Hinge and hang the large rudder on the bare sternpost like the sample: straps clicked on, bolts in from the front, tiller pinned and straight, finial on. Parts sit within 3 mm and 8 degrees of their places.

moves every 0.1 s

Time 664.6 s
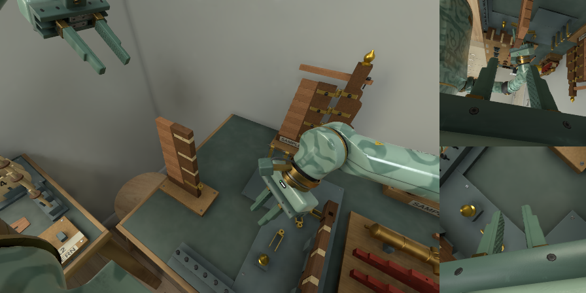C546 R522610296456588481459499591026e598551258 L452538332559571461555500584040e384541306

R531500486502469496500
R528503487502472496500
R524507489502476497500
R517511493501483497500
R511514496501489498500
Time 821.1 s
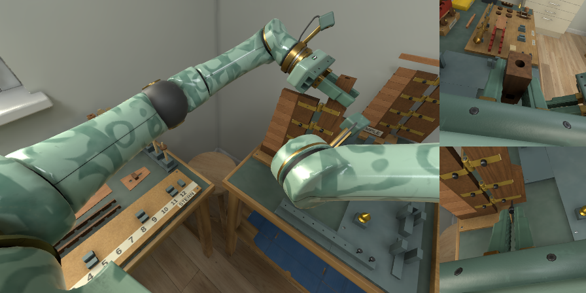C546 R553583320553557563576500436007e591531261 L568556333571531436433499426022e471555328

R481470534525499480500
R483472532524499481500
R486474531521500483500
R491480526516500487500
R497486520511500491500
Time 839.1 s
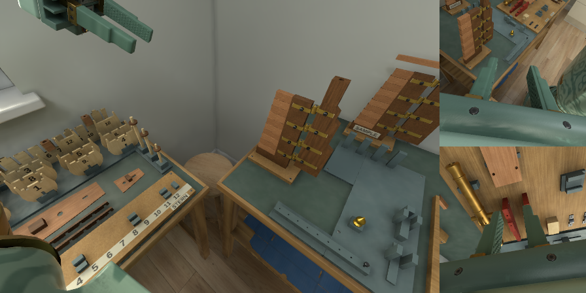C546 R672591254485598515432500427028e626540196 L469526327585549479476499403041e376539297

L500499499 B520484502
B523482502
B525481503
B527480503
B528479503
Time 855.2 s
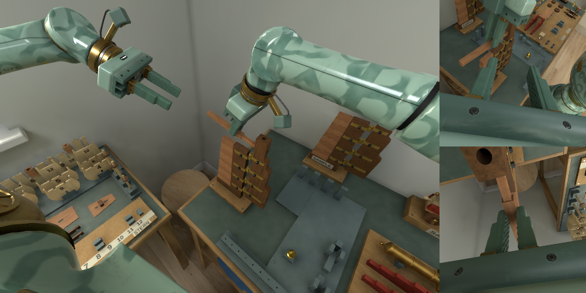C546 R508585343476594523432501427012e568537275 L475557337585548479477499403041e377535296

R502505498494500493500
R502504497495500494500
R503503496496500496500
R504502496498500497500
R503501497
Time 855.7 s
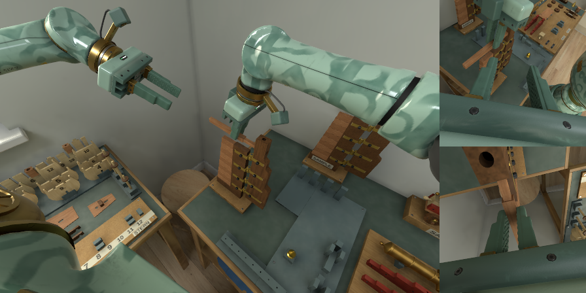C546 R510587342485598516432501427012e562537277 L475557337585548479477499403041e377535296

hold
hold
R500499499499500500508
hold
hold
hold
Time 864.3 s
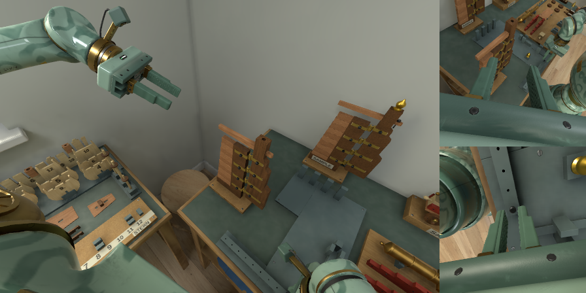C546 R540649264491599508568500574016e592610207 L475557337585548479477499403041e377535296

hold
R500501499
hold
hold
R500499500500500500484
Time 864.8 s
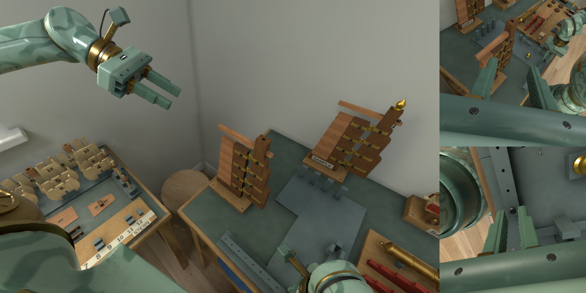C546 R540650264491599508568501574016e592610206 L475557337585548479477499403041e377535296

hold
hold
R500500500
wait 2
R500495500
R500490500
R500488500
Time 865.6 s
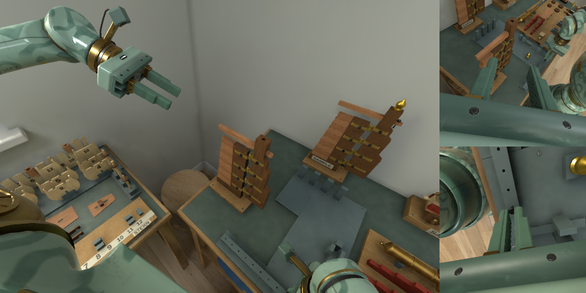C546 R540647264491599508568501574007e593609207 L475557337585548479477499403041e377535296

R500488500
R500486501
R500484504
R499475511e504492523
R499466518e506486536
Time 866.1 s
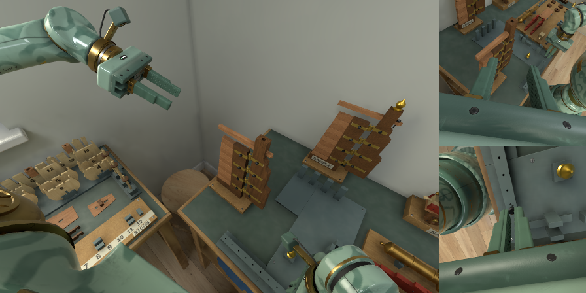C546 R540637267491599508568500574007e595607214 L475557337585548479477499403041e377535296

R498459526
R498456532
R498453535500500500500
R498453535
R498453535e500460542
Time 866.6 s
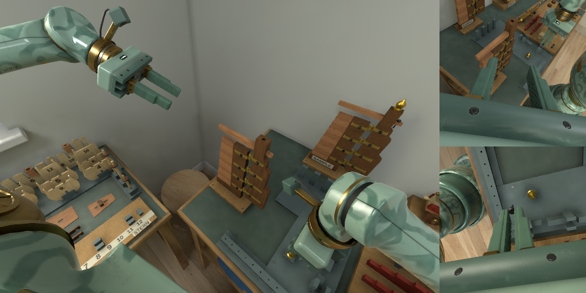C546 R539614284491599508568500573007e600589241 L475557337585548479477499403041e377535296

R498453535e496460538
R498454536e494459534
R498454536e492459531
R498454535e491458528
R497454535e491454525
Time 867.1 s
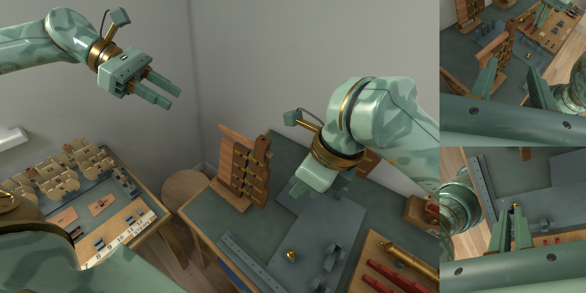C546 R538589303491599508568501573007e597567258 L475557337585548479477499403041e377535296

R496459534501500500500e488458521
R494465532
R492477527
R491489521
R491498514
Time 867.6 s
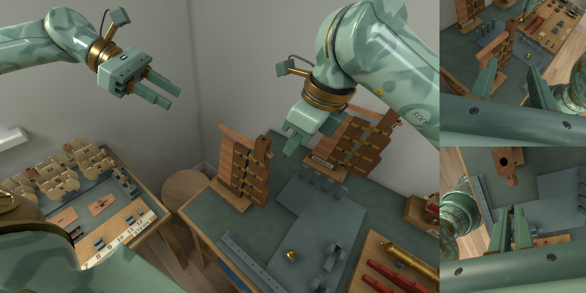C546 R535576317491599508568501573007e588552268 L475557337585548479477499403041e377535296

R493502508
R496503503
hold
hold
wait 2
R497501503
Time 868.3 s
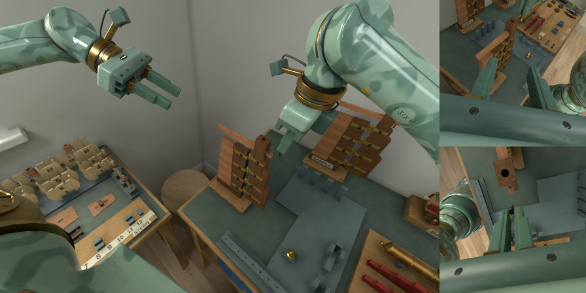C546 R533577319491599509568500573007e586553269 L475557337585548479477499403041e377535296

R494502507501501500500
R491503509502501500500
R490504509502500500500
R493505507
R496505504
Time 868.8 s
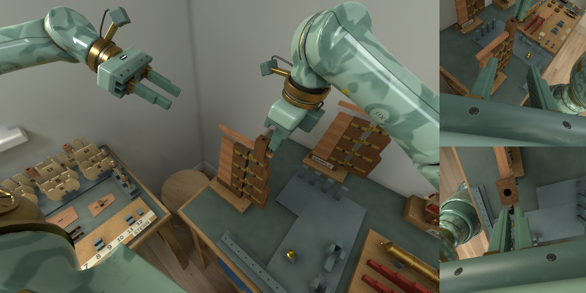C546 R529579323491599510568499573007e581555271 L475557337585548479477499403041e377535296

R498505501
R499505500
hold
hold
hold
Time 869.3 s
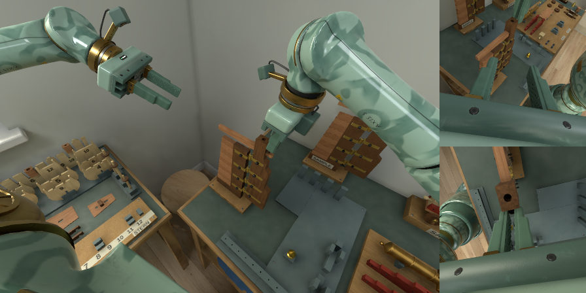C546 R529581324491599510568499573007e580556271 L475557337585548479477499403041e377535296

R500505499
R501510499
R501510499
R500508499
R500506500
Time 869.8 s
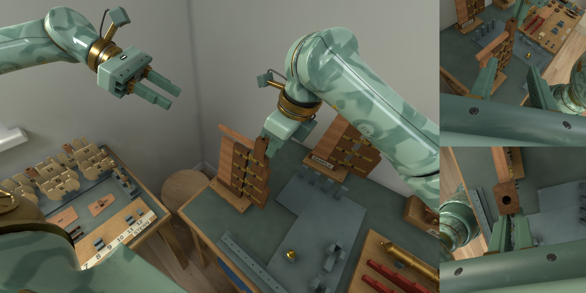C546 R529586324491599511568499573007e580560270 L475557337585548479477499403041e377535296

R500504500
R500503500
hold
hold
R500501500
R500500500500500500515
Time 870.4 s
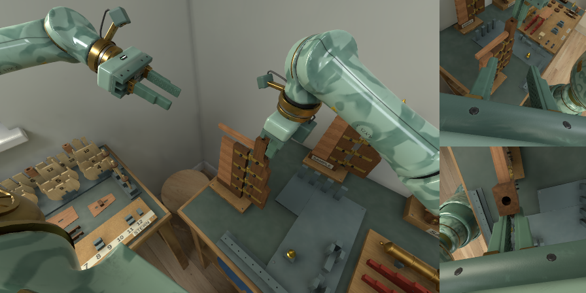C546 R529586324491599511568499573007e580560270 L475557337585548479477499403041e377535296

hold
hold
R500499499
R500498499
R501494498
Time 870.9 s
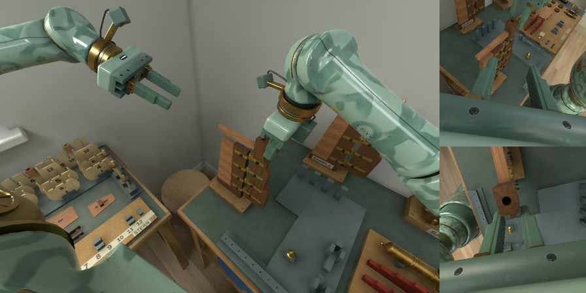C546 R529586324491599511568499573022e580560270 L475557337585548479477499403041e377535296

R503491496
R506490494e507495498
R509493491500500500510e510498496
R512500485
R515509479499500500500
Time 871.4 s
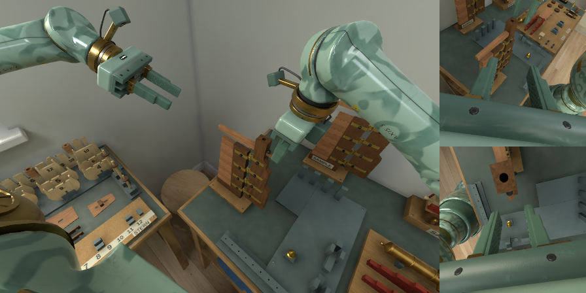C546 R533583318490599511568498573032e585559268 L475557337585548479477499403041e377535296

R516523475
R516536473499500499500
R515545472498500499500
R514548472498500499500e512541473
R513549473498500499500e508543470
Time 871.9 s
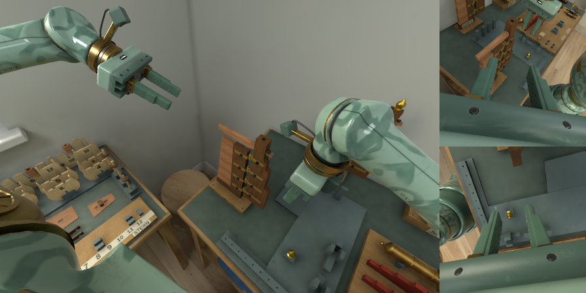C546 R541604304492599509568499573032e595574256 L475557337585548479477499403041e377535296

R513550472498500499500e506542466
R513549472e504540463
R513549473499500499500e501539461
R512548475499500499500e498536461
R510546478499500499500e495531462
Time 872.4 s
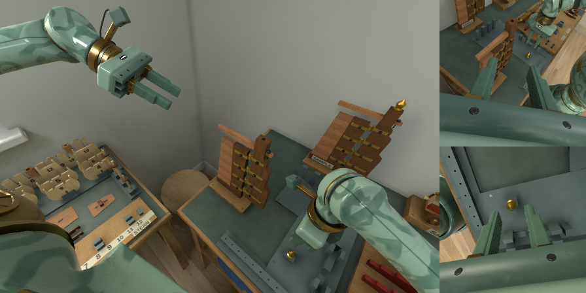C546 R548630291493600506568500573032e596595237 L475557337585548479477499403041e377535296

R508541483499500499500e492525469
R505534489e491519476
R503524495e493513485
R501514498e495507493
R500506499e497503497
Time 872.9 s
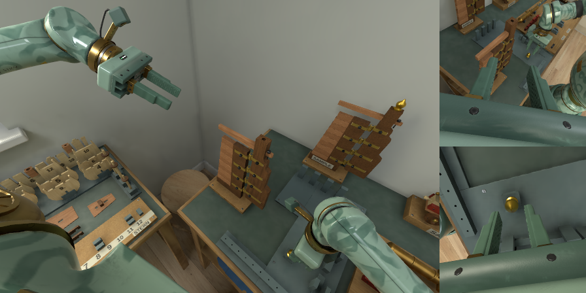C546 R550644287494600506568500573032e593605225 L475557337585548479477499403041e377535296

hold
hold
hold
R499507500
R499514500
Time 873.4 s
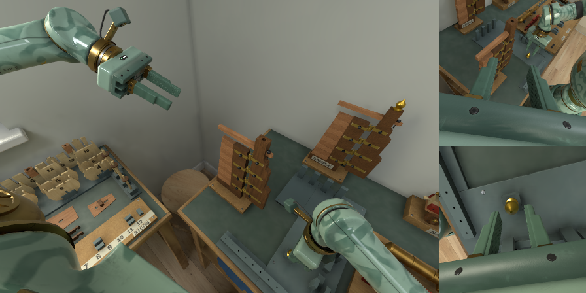C546 R550646287494600506568500573032e592605225 L475557337585548479477499403041e377535296

R499518500
R500517500
R500512499
R500505500500500500500
R500501500
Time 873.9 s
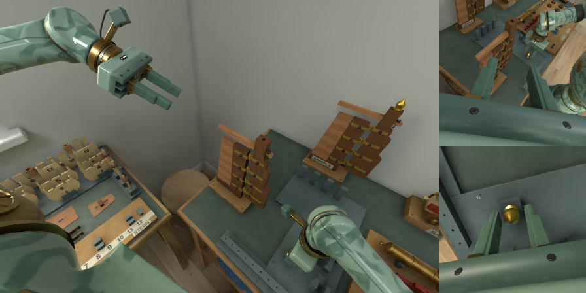C546 R550652287494600505568500573032e590608223 L475557337585548479477499403041e377535296

hold
R499499499500500500468
hold
R500500500
hold
hold
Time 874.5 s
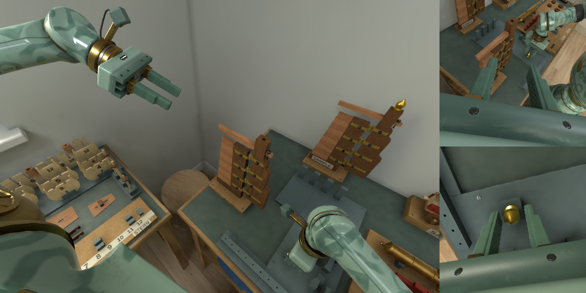C546 R550652287494600505568500573024e590608223 L475557337585548479477499403041e377535296

hold
hold
hold
R500495500
R500490500
R500488500
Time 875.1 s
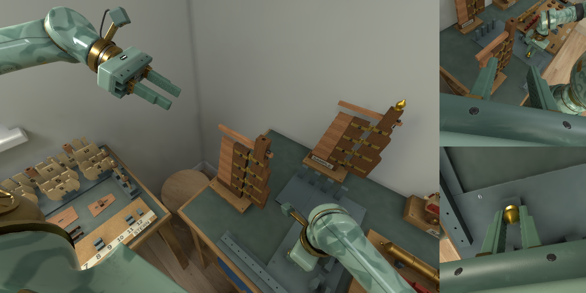C546 R549650287494600505568500573019e590607223 L475557337585548479477499403041e377535296

R500489499
R500488499
R500485501e502496506
R498476504e503492513
R495466508
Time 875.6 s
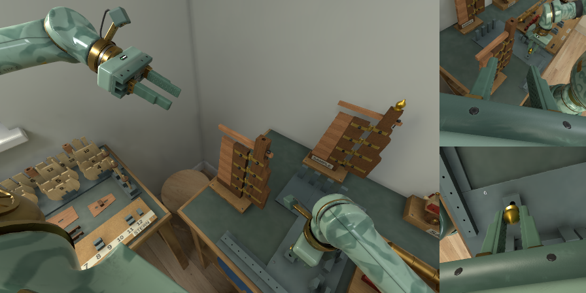C546 R549640288494600506568500573019e592604227 L475557337585548479477499403041e377535296

R493458513
R491453518
R489451521
R488450523
R487450523e498460539
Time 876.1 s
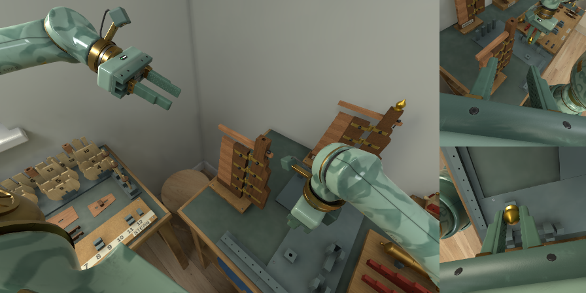C546 R544615298494600506568500573019e596587246 L475557337585548479477499403041e377535296

R487450523e495460535
R488451523e493458531
R488451523e491456528
R488451523e488456525
R488451523e485457523
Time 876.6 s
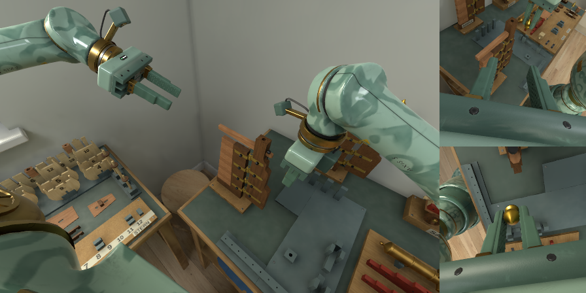C546 R537590311494600505568500573019e592564263 L475557337585548479477499403041e377535296

R488451523e483456520
R487454522e482453517
R486463521e481461513
R486475520
R486488518
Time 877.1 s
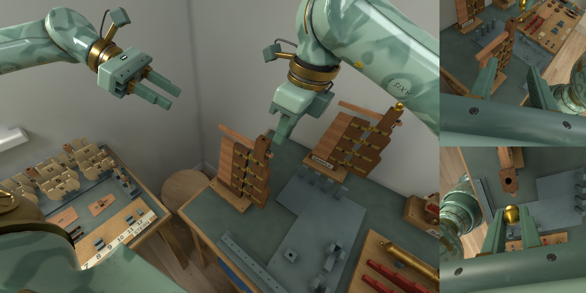C546 R530571322493600505568501573019e582544271 L475557337585548479477499403041e377535296

R487498515
R490503510
R493503506
R497502502
hold
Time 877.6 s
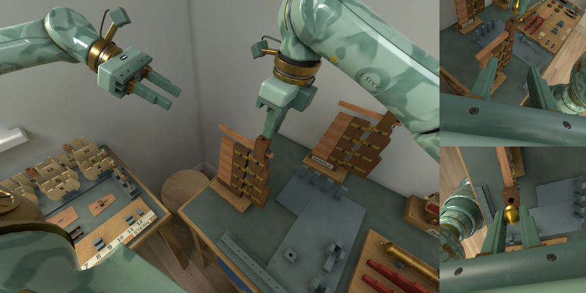C546 R526572326494600506568500573019e575544274 L475557337585548479477499403041e377535296

hold
hold
R498502501
R496504503
R496506503
R497507503
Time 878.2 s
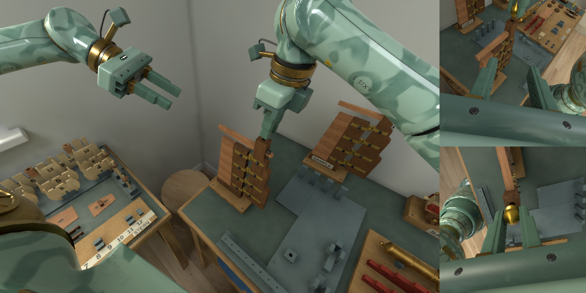C546 R525574327494600505568500573019e574545274 L475557337585548479477499403041e377535296

R499507501
R500506500
hold
hold
hold
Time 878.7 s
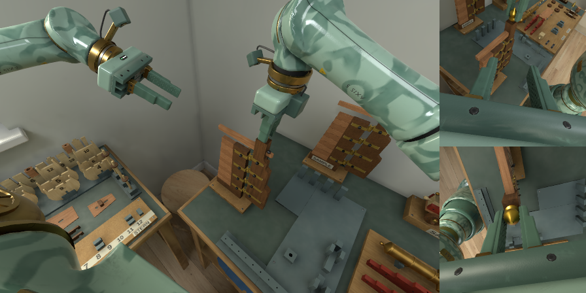C546 R525576328493600506568500573019e573547274 L475557337585548479477499403041e377535296

R500503499
R500506499
R500506499
R500503500
hold
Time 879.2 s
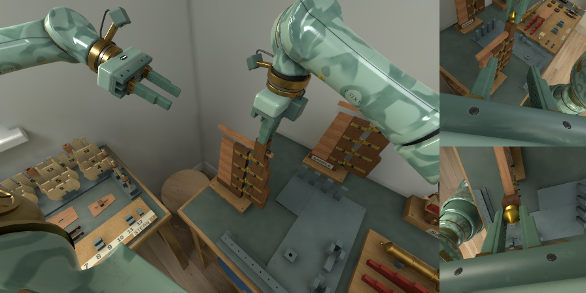C546 R525578328493600506568500573019e573549274 L475557337585548479477499403041e377535296

hold
hold
R500501500
R500500499500500500517
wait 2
R500499500
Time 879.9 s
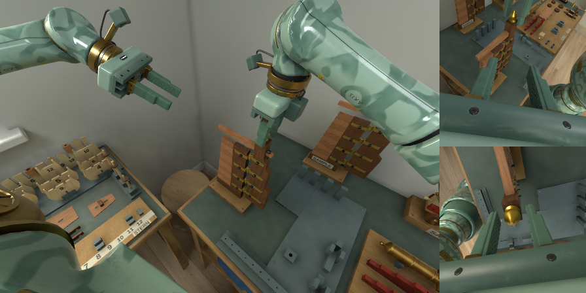C546 R525578328493600506568500573036e573549274 L475557337585548479477499403041e377535296

R500497500
R500490500
R500483499
R500479499
R499480498
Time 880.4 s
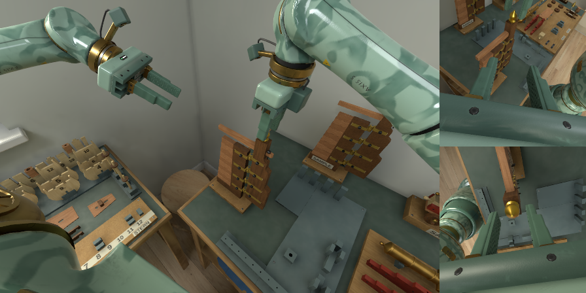C546 R525572328493600506568500573036e573544274 L475557337585548479477499403041e377535296

R497485494
R495490488
R492491479
R489488470
R487487466
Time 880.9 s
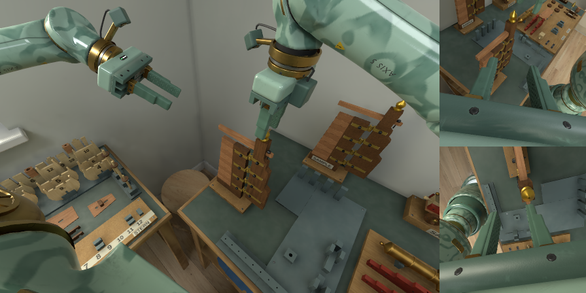C546 R521566320493600506568500573036e576538273 L475557337585548479477499403041e377535296

R486487466
R489490474
R493494483
R497497491
hold
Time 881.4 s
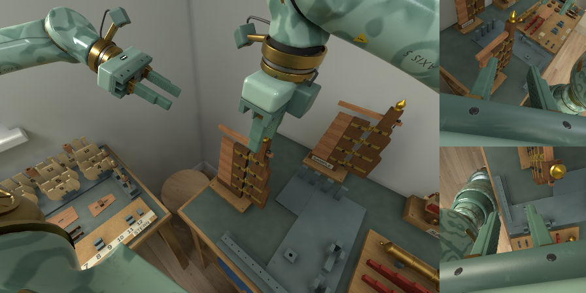C546 R516561308494600506568500573036e579532272 L475557337585548479477499403041e377535296

hold
hold
hold
hold
hold
